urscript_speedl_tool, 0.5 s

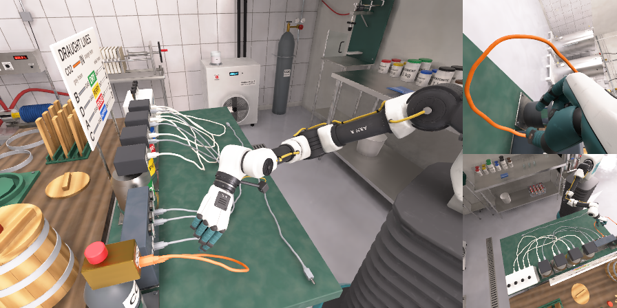R -76 509 367, -52 84 -15, 3 -16 -99, 16, tips 15 25 124, 16 69 126, 6 43 74, -10 40 66, -21 39 60. Base. Camera 1444, 0 56 83, 100 1 0

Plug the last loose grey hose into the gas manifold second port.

speedl(in_tool([0.112, 0.009, -0.041, 0.06, 0.35, 0.60]), a=5)
rq_move(213)
set_thumb([0.000, 0.000, 0.000])
set_index([0.000, 0.000, 0.000])
set_middle([0.000, 0.000, 0.000])
set_ring([0.000, 0.000, 0.000])
set_little([0.000, 0.000, 0.000])
set_base([0.000, 0.000, 0.000])
